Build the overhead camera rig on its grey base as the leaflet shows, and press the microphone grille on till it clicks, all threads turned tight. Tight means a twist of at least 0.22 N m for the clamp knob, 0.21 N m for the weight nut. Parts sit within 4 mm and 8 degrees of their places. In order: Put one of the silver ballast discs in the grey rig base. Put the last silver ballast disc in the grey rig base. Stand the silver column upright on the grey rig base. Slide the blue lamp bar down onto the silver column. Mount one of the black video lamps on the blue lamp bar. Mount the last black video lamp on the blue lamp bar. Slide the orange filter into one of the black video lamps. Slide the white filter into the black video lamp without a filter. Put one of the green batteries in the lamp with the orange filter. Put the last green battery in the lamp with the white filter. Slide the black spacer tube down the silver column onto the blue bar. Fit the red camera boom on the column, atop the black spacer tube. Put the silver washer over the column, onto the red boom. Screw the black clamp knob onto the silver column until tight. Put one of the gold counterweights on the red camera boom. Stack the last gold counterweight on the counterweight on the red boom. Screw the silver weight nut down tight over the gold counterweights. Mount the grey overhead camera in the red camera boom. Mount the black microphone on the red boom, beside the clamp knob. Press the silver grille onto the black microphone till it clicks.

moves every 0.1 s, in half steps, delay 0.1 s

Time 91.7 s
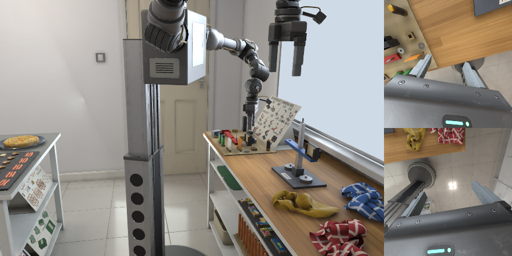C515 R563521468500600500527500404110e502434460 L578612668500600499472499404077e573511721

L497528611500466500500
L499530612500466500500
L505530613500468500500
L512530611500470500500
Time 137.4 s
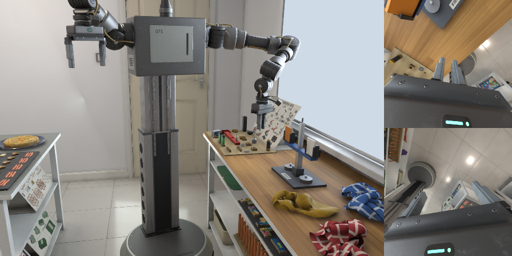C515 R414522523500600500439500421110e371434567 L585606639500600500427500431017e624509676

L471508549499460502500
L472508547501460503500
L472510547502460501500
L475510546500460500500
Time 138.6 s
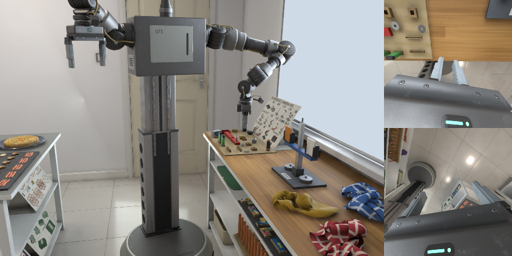C515 R414522523500600500439500421110e371434567 L570612667500600499504499400023e622515691

L479508545499460502503
L479508545500460500500
L480508544500460500500
L480510544500460500500
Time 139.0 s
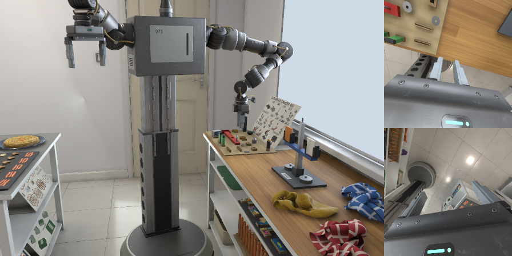C515 R414521523500600500439500421110e371434567 L565614676500600499532499405026e621515698

L479510545499460502500
L479510545499460502500
L481508546500460500500
L479510545500460500500
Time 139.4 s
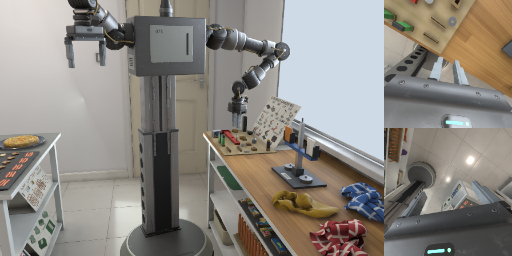C515 R414522523500600500439500421110e371434567 L561616685500600499557500418026e619515707

L481510546499460502503
L481510546499460502500
L482510549500458500500
L482512549500458500500e484528517
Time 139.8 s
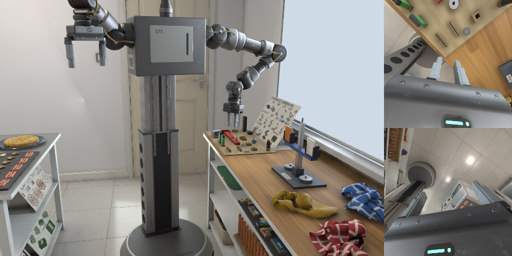C515 R414522523500600500439500421110e371434567 L557618695499600500578501437029e616516714

L484512550498460499500e484534517
L484512550498460499500
L483512551498460499500
L484514554500460500500
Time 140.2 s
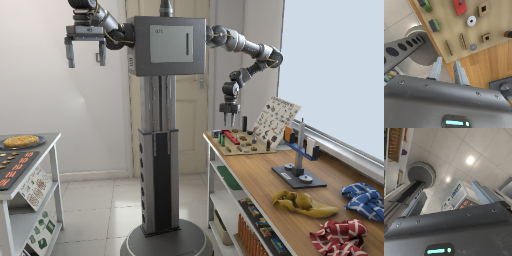C515 R414522523500600500439500421110e371434567 L554620705499600499592500462029e613523717

L483514558500458500500
L483516558500458500500
L481516561500460500500
L483518562501460498500e473524528
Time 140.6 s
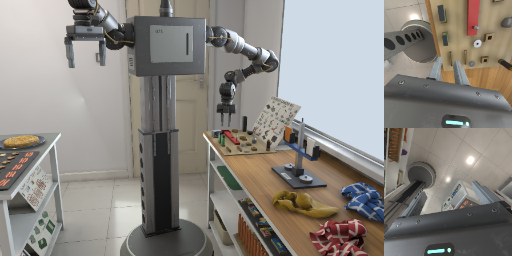C515 R414522523500600500439500421110e371434567 L550623717499600499599501489029e609528722

L483520567501460498500
L483522571500464500500
L483524573500470500500
L487524564500482500500
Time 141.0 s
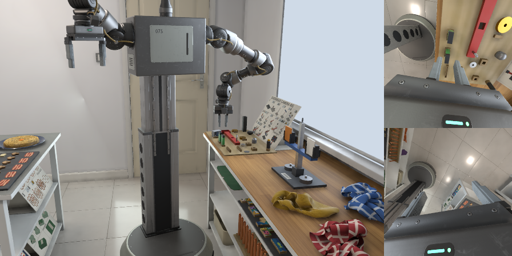C515 R413522523500600500439500421110e371434567 L547628731500600499599500515029e603533727

L492524551
L496520531
L498514516
L498508506
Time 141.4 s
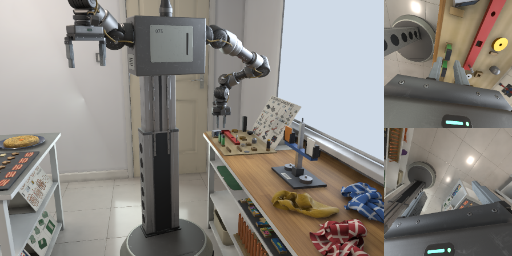C515 R414521523500600500439500421110e371434567 L545632738500600499598500518029e600536729

hold
L500500500
hold
hold
L500522500
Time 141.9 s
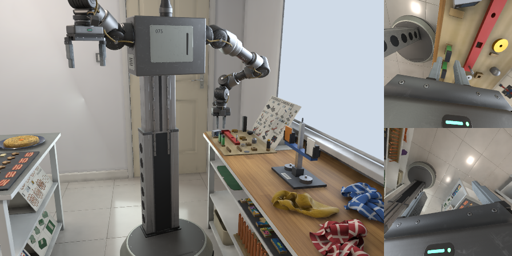C515 R413522523500600500439500421110e371434567 L545632739500600499598500518029e600536729

L499544502502500501500
L499552502
L500542500
L500524500
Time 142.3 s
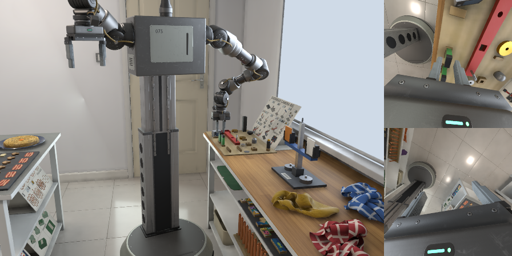C515 R414522523500600500439500421110e371434567 L545641739500600500598500518029e599540727

hold
hold
L500500500500500500492
L500500500
hold
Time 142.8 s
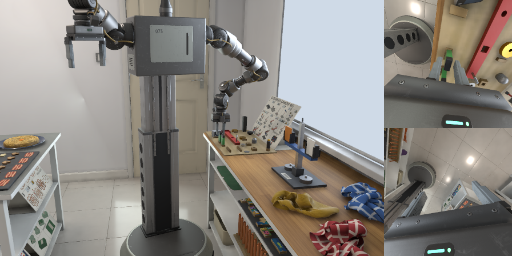C515 R413522523500600500439500421110e371434567 L545642739500600500598500518029e599541727

hold
L500500500500500500479
hold
hold
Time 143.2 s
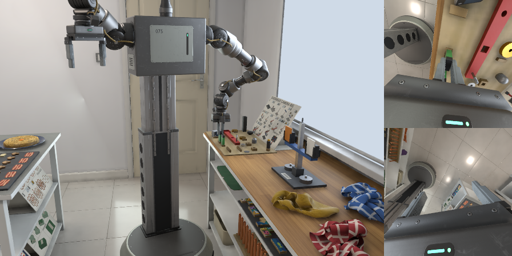C515 R413522523500600500439500421110e371434567 L545642739500600500598500518013e599541727

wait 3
L498484499
L496470494
L485476479
L475494455e494520489
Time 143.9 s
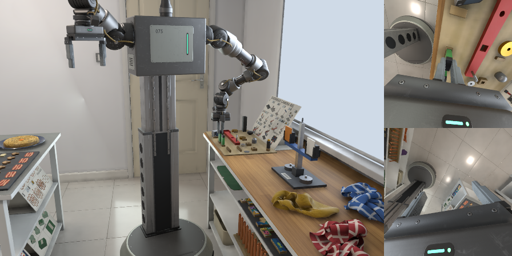C515 R414521523500600500439500421110e371434567 L545639738500600500598500518013e599539728

L465506427
L466508406
L473502393
L485494385
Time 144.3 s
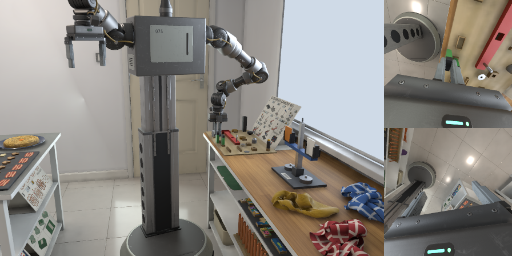C515 R413521523500600500439500421110e371434567 L538639723500600500598500518013e598546723

L500482385e516512457
L512474388e528500449
L524464395e541480443
L531460405e556460432
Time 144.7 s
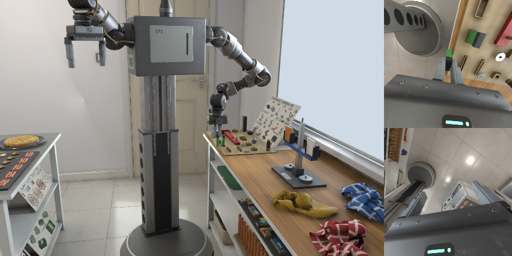C515 R413522523500600500439500421110e371434567 L539636700500600500598500518013e603546713

L533460421
L532464438
L529466451e551450398
L532464455e541456385
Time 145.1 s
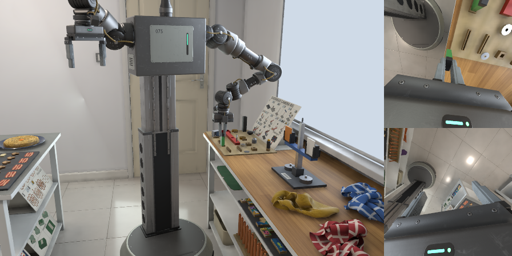C515 R414522523500600500439500421110e371434567 L545628684500600499598500518013e614536696

L541458454e534452376
L550454452e527448383
L561450447e523434408
L569444444
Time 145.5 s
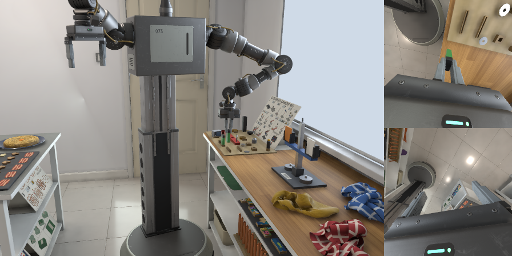C515 R414522523500600500439500421110e371434567 L553619673499600499598501517013e620525677

L577438441e524398462
L577436441e522390483
L578436443e517404522
L579436446e510430558
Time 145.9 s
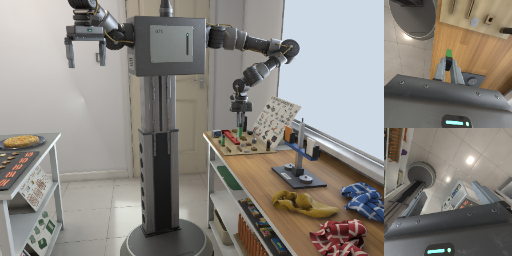C515 R414522523500600500439500421110e371434567 L568606661500600499598501518013e624505675

L582436449e503456577
L585436451e499464569
L586438454e497468555
L589442453
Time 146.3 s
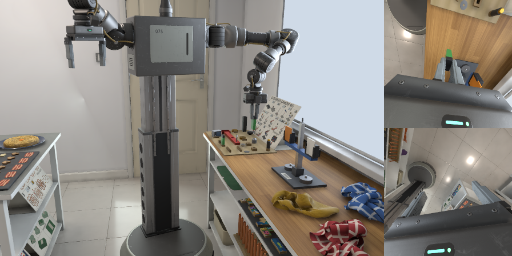C515 R414522523500600500439500421110e371434567 L585593651499600500598501518013e625497690

L591444453
L592446456
L596452457
L601460460e501478498
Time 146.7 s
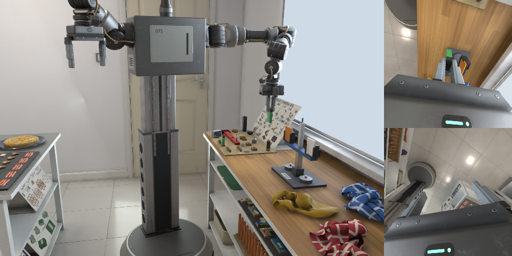C515 R414522523500600500439500421110e371434567 L601583643499600500598501518013e624493694

L594476466
L581492471
L565514479
L550530484
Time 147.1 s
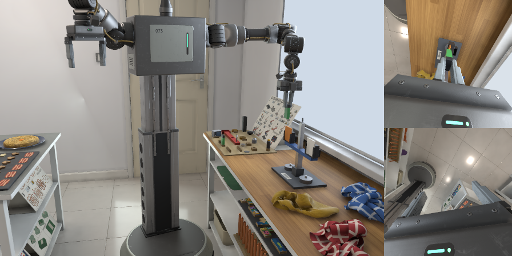C515 R414522523500600500439500421110e371433567 L621578635499600500598501518013e624490691

L532544492
L517546496
L507538499
L503524499
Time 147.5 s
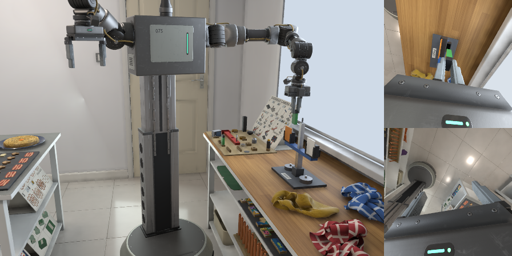C515 R414522523500600500439500421110e371433567 L627586633500600500598500518013e625493688

L500512500
hold
hold
hold
